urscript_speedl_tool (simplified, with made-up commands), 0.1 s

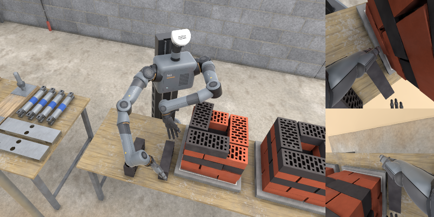R 93 1231 714, 86 21 46, -4 93 -35, 29, tips 58 103 74, 33 143 97, 6 153 101, -22 144 97. L 125 1243 937, 11 35 -93, -27 -89 -36, 28, tips 58 -103 74, 33 -143 96, 6 -153 102, -22 -142 100. Base. Camera 1455, 3 72 69, 100 -5 0

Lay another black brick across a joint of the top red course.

right: speedl(in_tool([-0.033, 0.104, 0.019, 0.00, 0.00, 0.00]), a=5)
right: rq_move(179)
right: set_thumb([0.000, 0.000, 0.000])
right: set_index([0.000, 0.000, 0.000])
right: set_middle([0.000, 0.000, 0.000])
right: set_ring([0.000, 0.000, 0.000])
left: speedl(in_tool([-0.029, -0.089, 0.038, 0.00, 0.00, 0.00]), a=5)
left: rq_move(182)
left: set_thumb([0.000, 0.000, 0.000])
left: set_index([0.000, 0.000, 0.000])
left: set_middle([0.000, 0.000, 0.000])
left: set_ring([0.000, 0.000, 0.000])
set_base([0.000, 0.000, 0.00])
